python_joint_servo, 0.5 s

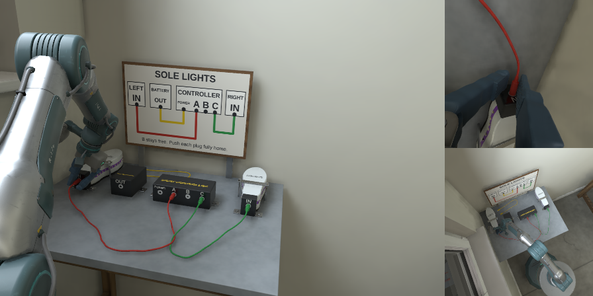R joints -15 47 80 36 49 -3, 671 282 40, 4 47 -88, 9 88 47, 19. Torso joints 133. Base. Camera -212 -285 521, 94 9 -34, 12 -99 6
arm.servo_j([-0.258, 0.824, 1.390, 0.626, 0.851, -0.050])
arm.gripper.move(0.019)
torso.move(0.133)
base.move(0.000, 0.000, 0.000)

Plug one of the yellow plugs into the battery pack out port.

arm.servo_j([-0.256, 0.662, 1.550, 0.542, 0.629, 0.470])
arm.gripper.move(0.030)
